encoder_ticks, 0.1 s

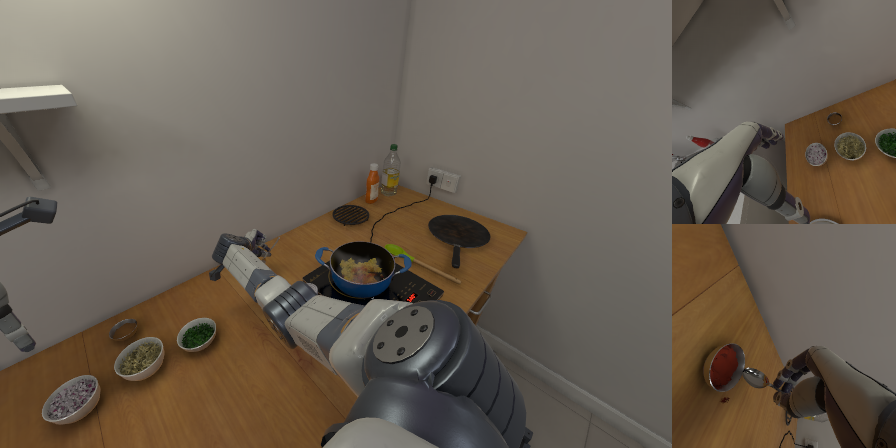R joints 48 21 6 37 -43 -57 13, 647 -631 894, -33 -63 -71, 86 -51 6, 2, tips 15 39 125, 24 55 125, 6 55 125, -11 43 57, -22 41 52. L joints 84 0 -65 77 43 -98 63, 619 -84 1167, 0 0 -100, -100 0 0, 96, tips 15 12 123, 21 -106 124, 4 -106 125, -13 -107 122, -28 -104 102. Torso joints 767. Base. Head -63 33. Camera 91 -79 1499, 38 -75 -55, -89 -46 0
2590,2290,2117,2473,1557,1396,2199,2,15,39,125,24,55,125,6,55,125,-11,43,57,-22,41,52,3008,2054,1307,2926,2533,928,2767,96,15,12,123,21,-106,124,4,-106,125,-13,-107,122,-28,-104,102,767,0,0,2048,1332,2424

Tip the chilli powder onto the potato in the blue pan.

2594,2289,2110,2432,1547,1428,2233,0,15,48,122,23,52,124,5,50,123,-11,43,57,-21,41,52,3008,2054,1307,2927,2533,927,2768,96,15,12,123,21,-106,124,4,-106,125,-13,-107,122,-28,-104,102,767,0,0,2048,1333,2424
